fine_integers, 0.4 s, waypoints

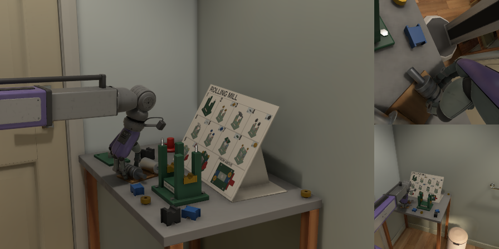R 650 191 34, 28 38 -88, -86 -32 -40, 34, tips 15 27 121, 24 79 123, 7 73 123, -8 28 68, -17 30 59. Base. Camera 265 -1267 555, 36 90 -25, 93 -37 -1
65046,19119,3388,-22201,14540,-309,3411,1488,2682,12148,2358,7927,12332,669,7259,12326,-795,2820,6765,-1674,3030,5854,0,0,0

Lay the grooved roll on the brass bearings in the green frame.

64944,18904,6614,-23175,13220,18,1619,1845,5770,10910,2246,6262,12026,477,4817,11372,-792,2813,6364,-1666,3129,5714,-1,-1,0
